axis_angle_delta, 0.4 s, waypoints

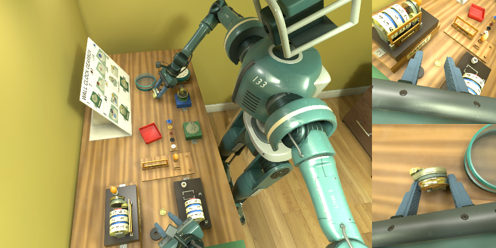R 408 -363 33, 62 17 -77, 25 -97 -1, 48. L 455 332 167, 40 -72 -57, -87 -49 1, 38. Base. Camera 448 543 912, -13 -60 -79, -98 18 2

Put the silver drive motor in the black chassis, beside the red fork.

right position: -0.5 6.9 5.2; rotation: 0.02 -0.03 1.00 9.1; gripper: 4.2
base: 0.0 0.0 0.0
